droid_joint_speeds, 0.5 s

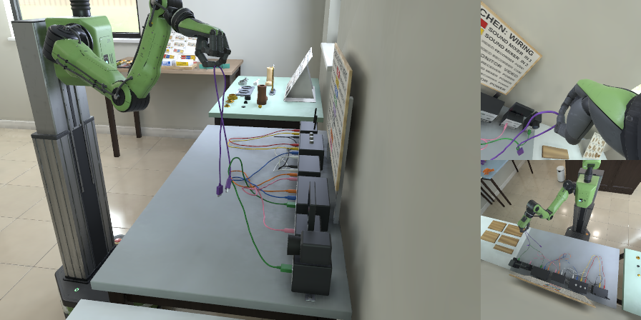R joints 62 22 96 -102 -1, 649 -360 485, 27 -28 -92, 91 -24 33, 0, tips 18 39 107, 19 51 108, 7 45 63, -10 43 55. Torso joints 763. Base. Camera 914 -1302 663, -19 89 -41, 98 21 0

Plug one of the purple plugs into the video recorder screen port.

[0.00, 0.00, 0.00, 0.00, 0.00, 1.00, 0.000, 0.000, 0.000, 0.000, 0.000, 0.000, 0.000, 0.000, 0.000, 0.000, 0.000, 0.000, 0.000, 0.000, 0.000, 0.000]
